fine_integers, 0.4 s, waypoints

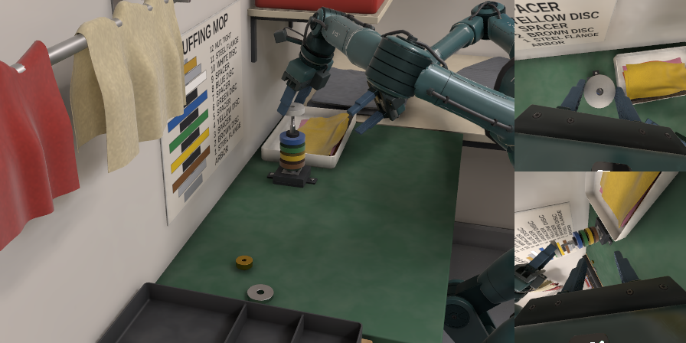R 448 -122 113, 59 66 -46, -31 -35 -89, 50. L 573 13 188, 41 -15 -90, -34 -94 0, 54. Base. Camera 229 1330 700, 28 -85 -44, -95 -30 -1
44788,-12249,11283,-19459,7429,-4516,5035,57338,1320,18805,29447,-5228,6680,5370,0,0,0

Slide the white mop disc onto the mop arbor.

44794,-12233,11292,-19460,7423,-4516,5035,57370,564,18225,29427,-5225,6715,5226,-9,-18,-1
